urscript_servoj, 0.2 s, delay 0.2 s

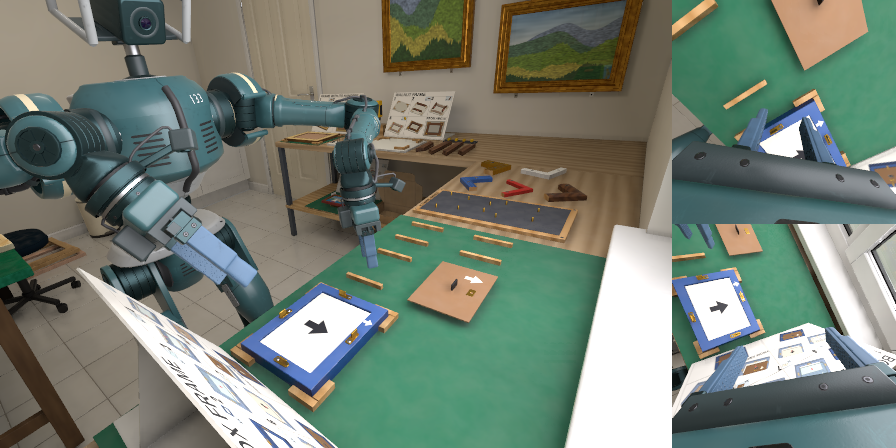R joints 95 61 -87 111 -93 57 -30, 522 -186 283, 47 41 -78, 88 -22 42, 110. L joints 81 38 -91 100 76 -82 -70, 486 149 125, 12 1 -99, 72 -68 8, 46. Torso joints 385. Base. Camera 853 -366 496, -60 68 -42, 78 62 -9
servoj([1.6555, 1.0580, -1.5265, 1.9403, -1.6204, 1.0019, -0.5299]) # right
rq_move(0) # right
servoj([1.4151, 0.6597, -1.5824, 1.7383, 1.3221, -1.4352, -1.2272]) # left
rq_move(149) # left
set_torso([0.385])
set_base([0.000, 0.000, 0.0000])

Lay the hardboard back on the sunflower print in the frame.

servoj([1.3735, 0.8489, -1.6639, 1.7899, 0.9841, -1.1457, -1.7101]) # left
rq_move(142) # left
set_base([0.000, 0.000, -0.0002])
